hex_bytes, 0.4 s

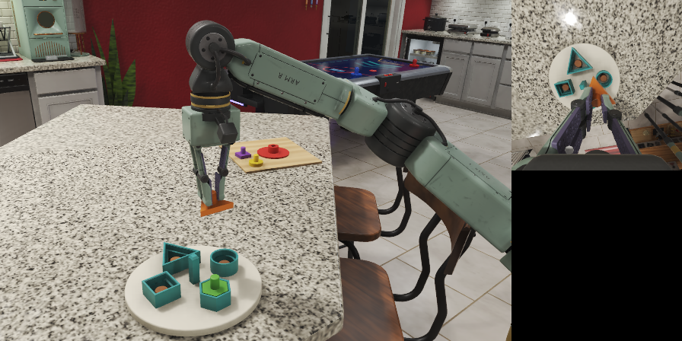R -68 329 696, 0 100 0, 91 0 42, 14. Base. Camera 514, 1 38 92, 100 -2 0

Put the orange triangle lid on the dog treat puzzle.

800800800800800800ECC9EA91679E
